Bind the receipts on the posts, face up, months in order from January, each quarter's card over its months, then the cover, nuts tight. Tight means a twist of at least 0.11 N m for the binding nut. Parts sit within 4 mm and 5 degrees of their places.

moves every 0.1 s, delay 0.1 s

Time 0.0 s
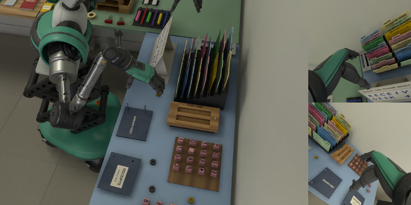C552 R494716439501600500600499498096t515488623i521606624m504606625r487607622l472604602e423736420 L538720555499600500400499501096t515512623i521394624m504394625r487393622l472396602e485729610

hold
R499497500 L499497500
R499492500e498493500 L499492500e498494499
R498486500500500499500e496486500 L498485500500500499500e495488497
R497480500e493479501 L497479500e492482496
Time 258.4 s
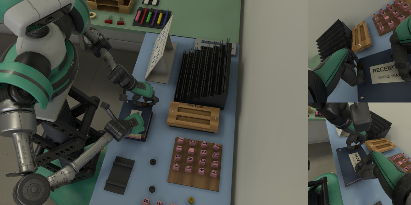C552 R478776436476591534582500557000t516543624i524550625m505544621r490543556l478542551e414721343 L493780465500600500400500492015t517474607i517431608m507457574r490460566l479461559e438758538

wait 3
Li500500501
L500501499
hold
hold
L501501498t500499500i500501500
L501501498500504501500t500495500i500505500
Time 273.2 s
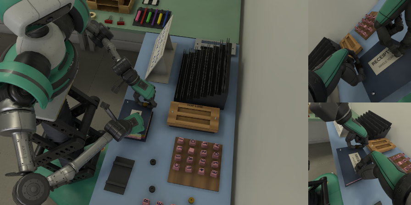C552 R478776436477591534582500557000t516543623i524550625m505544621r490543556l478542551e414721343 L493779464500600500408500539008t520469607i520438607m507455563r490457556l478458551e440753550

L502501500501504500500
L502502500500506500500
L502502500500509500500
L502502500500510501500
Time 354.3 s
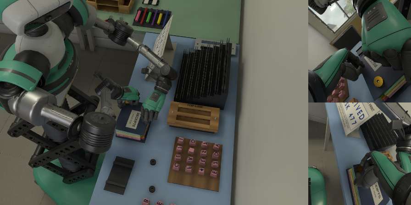C552 R477779466500600498569501572013t517525606i518564606m506543572r490540564l479539558e462689375 L494776442483594470548535581000t513458618i524451625m503452623r490458560l479460554e465740539

R501501499502458501500i500499501l500500502
R502501499502480501500t501504499m500500499l500501500
R500502500501506501500t501507498i501497499m500500497r500500497l500500498e497518489
R499501500500529501500t501508498i501495498l501500497
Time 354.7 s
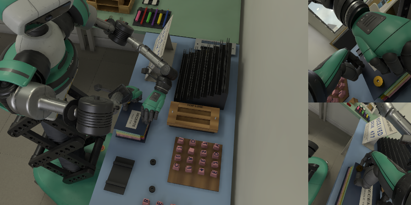C552 R478779466500600500542500591009t517529605i518562606m506543573r490540565l479539559e462680377 L494776443483594469548535580000t512458618i524451625m503452624r490458560l479460554e465740539

R499501498499544501500m500500497r500500497l501500497
R500500499499553501500t501507498i500494499m500500497r500500497l501501497e500549502
R500501500499559500500m500500497e509538523
R500501500499562500500t501507497i501493498m500500497r500500497l500500498 L499507500
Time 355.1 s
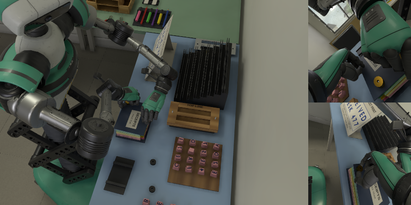C552 R477779465499600500590501543007t517530606i518561606m506544569r490540561l479540555e461700375 L494776442482594470548535581000t512458618i524451625m503452623r490458560l479460554e465740539

R500501500499563500500t501505498i501495499
R500501500499563500500t501502499i500499499m500500501r500500501l501500500
R500501501499559500500t501499500i500501500l500500501e503532548
R500500501499539500500t501498500i500502500
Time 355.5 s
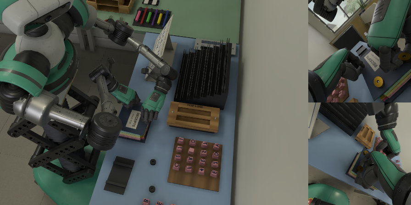C552 R476779465500600501592501460008t516530606i518562607m506543569r490540561l479540555e464714392 L494776442483594470548535581000t512458618i524451625m503452623r490458560l479460554e465740539

R501500501499512500500t501497501i500502500
R502501500499480500500t501497500i500502499
R503501499500455500500i500502500
R502501499500442500500t500498500
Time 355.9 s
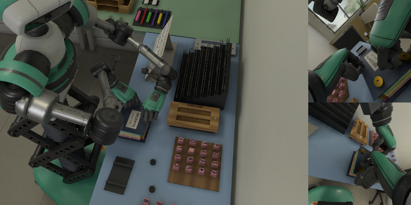C552 R477779466500600500597500477012t517527606i518565606m506544569r490540561l478540555e465710390 L494776442483594470548535581000t512458618i524451625m503452624r490458560l479460554e465740539

R501501499501439500500
R501501500501438500500
R501501499501438500500t500499500i499499501m500500505r500500505l500499505
R500502500501440501500i500497501
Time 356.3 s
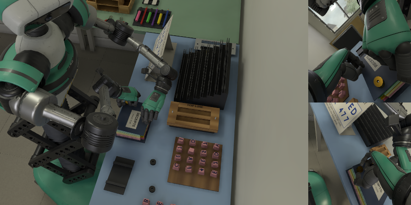C552 R477779466500600499580501560013t517526606i518565606m506543570r490540563l478539556e462693375 L494776442483594470548535581000t512458618i524451625m503452623r490458560l479460554e465740539

R500502500502444501500
R501501500502462501500t500502500i500501501
R501501499t500505499i500499500m500500499r500501498l501501498
R499502500500513501500t501508498i501496499m500500497r500500497e498520490
